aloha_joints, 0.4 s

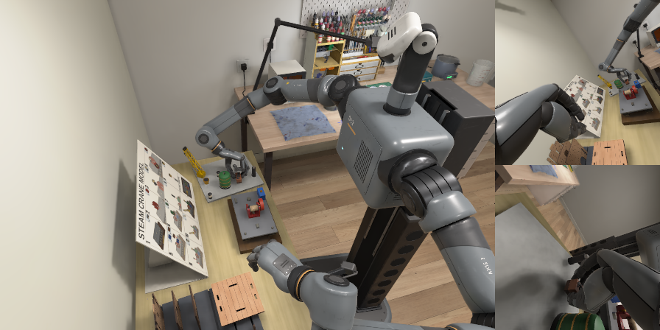R joints 51 59 -79 55 -61 102 -7, 452 -307 40, -9 44 -89, -99 2 11, 19, tips 17 28 123, 25 62 125, 6 64 124, -13 40 66. L joints -19 67 20 115 -61 58 126, 437 263 296, 20 -36 -91, -54 74 -41, 4, tips 17 -36 124, 24 -57 124, 6 -56 125, -13 -57 121. Torso joints 698. Base. Camera 525 620 948, -9 -73 -68, -99 13 -1
[-0.329, 1.176, 0.346, 2.007, -1.062, 1.016, 2.208, 0.04, 0.017, -0.036, 0.124, 0.024, -0.057, 0.124, 0.006, -0.056, 0.125, -0.013, -0.057, 0.121, 0.894, 1.035, -1.378, 0.962, -1.063, 1.785, -0.120, 0.20, 0.017, 0.028, 0.123, 0.025, 0.062, 0.125, 0.006, 0.064, 0.124, -0.013, 0.040, 0.066, 0.698, 0.000, 0.000, 0.000]

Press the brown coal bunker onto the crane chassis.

[-0.330, 1.176, 0.346, 2.007, -1.062, 1.017, 2.207, 0.04, 0.017, -0.036, 0.123, 0.024, -0.056, 0.124, 0.006, -0.057, 0.125, -0.014, -0.058, 0.121, 0.942, 1.193, -1.318, 1.187, -1.018, 1.846, 0.007, 0.02, 0.019, 0.055, 0.114, 0.024, 0.049, 0.120, 0.006, 0.051, 0.119, -0.013, 0.040, 0.061, 0.698, 0.000, 0.000, 0.000]
